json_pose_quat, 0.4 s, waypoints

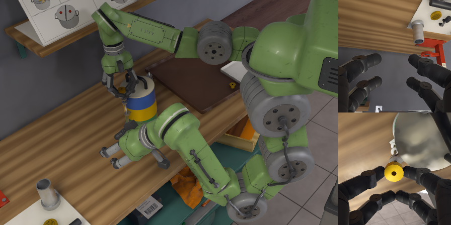R 608 78 210, -7 4 -100, -57 -82 1, 20, tips 19 -18 146, 18 18 146, -18 8 143, -18 -7 142. L 421 322 276, 75 1 -67, -2 100 0, 35, tips 18 26 147, 18 -26 146, -18 -26 146, -18 26 146. Base. Camera -103 784 997, 45 -59 -67, -83 -56 -6
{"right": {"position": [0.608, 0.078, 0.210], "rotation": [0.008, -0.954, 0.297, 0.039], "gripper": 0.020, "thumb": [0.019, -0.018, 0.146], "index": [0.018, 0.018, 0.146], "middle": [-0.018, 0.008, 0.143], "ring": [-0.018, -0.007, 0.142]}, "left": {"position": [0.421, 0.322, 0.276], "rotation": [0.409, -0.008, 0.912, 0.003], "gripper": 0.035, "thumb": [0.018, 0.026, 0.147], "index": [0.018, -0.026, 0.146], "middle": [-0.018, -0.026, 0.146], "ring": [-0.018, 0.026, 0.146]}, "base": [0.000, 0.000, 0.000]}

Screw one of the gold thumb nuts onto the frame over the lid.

{"right": {"position": [0.608, 0.078, 0.208], "rotation": [0.010, -0.954, 0.298, 0.038], "gripper": 0.005, "thumb": [0.019, -0.010, 0.143], "index": [0.018, 0.006, 0.141], "middle": [-0.018, 0.006, 0.142], "ring": [-0.018, -0.005, 0.142]}, "left": {"position": [0.421, 0.321, 0.277], "rotation": [0.410, -0.009, 0.912, 0.003], "gripper": 0.036, "index": [0.018, -0.026, 0.147], "middle": [-0.018, -0.026, 0.147], "ring": [-0.018, 0.026, 0.147]}}
